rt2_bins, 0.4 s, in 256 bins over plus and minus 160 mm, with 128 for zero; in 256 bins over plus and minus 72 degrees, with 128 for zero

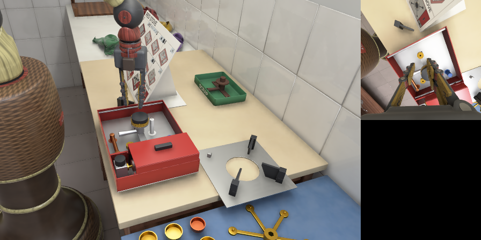R 468 -109 126, 1 0 -100, 98 -18 1, 36. Base. Camera 473 -925 632, 15 80 -58, 99 -15 5

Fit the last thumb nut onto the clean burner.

0 125 107 128 128 128 207 186 128 128 128
